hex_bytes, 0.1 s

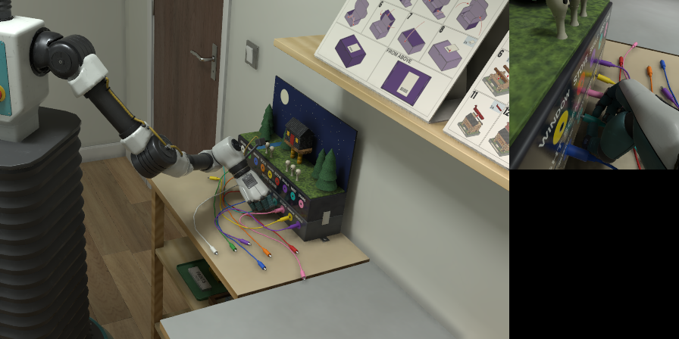R 131 1046 1708, 44 87 21, 42 1 -91, 2, tips 18 34 105, 18 58 108, 6 44 74, -10 40 66, -21 39 59. Base. Camera 1067, 4 47 88, 100 -8 0

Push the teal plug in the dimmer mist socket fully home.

7FE8027FB800800800FEB8068507E480C7D07DC800800800800800800800800800800800800
